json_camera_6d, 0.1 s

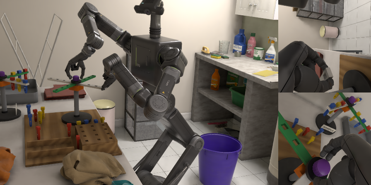R -345 -87 1788, -3 95 31, -100 -4 1, 43, tips 15 18 124, 24 76 126, 6 76 125, -10 40 65, -22 40 58. L -182 -27 1730, -56 68 47, -41 26 -87, 8, tips 15 -31 124, 16 -63 125, 7 -45 62, -10 -43 56, -22 -42 51. Base. Camera 1542, 4 -95 -30
{"right": {"position": [-0.345, -0.087, 1.788], "rotation": [-0.021, 0.309, -0.951, -0.999, -0.037, 0.010], "gripper": 0.043, "thumb": [0.015, 0.018, 0.124], "index": [0.024, 0.076, 0.126], "middle": [0.006, 0.076, 0.125], "ring": [-0.010, 0.040, 0.065], "little": [-0.022, 0.040, 0.058]}, "left": {"position": [-0.182, -0.027, 1.730], "rotation": [0.721, 0.680, -0.136, -0.413, 0.264, -0.871], "gripper": 0.008, "thumb": [0.015, -0.031, 0.124], "index": [0.016, -0.063, 0.125], "middle": [0.007, -0.045, 0.062], "ring": [-0.010, -0.043, 0.056], "little": [-0.022, -0.042, 0.051]}, "base": [0.000, 0.000, 0.000]}

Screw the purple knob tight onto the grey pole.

{"right": {"position": [-0.345, -0.087, 1.789], "rotation": [0.446, 0.291, -0.847, -0.895, 0.111, -0.433], "gripper": 0.043, "thumb": [0.015, 0.018, 0.124], "index": [0.024, 0.076, 0.126], "middle": [0.006, 0.076, 0.125], "ring": [-0.010, 0.041, 0.065], "little": [-0.022, 0.040, 0.058]}, "left": {"position": [-0.182, -0.027, 1.731], "rotation": [0.720, 0.680, -0.136, -0.413, 0.263, -0.872], "gripper": 0.000, "thumb": [0.016, -0.042, 0.121], "index": [0.017, -0.052, 0.122], "middle": [0.007, -0.045, 0.062], "ring": [-0.010, -0.044, 0.056], "little": [-0.022, -0.042, 0.051]}, "base": [0.000, 0.000, 0.000]}
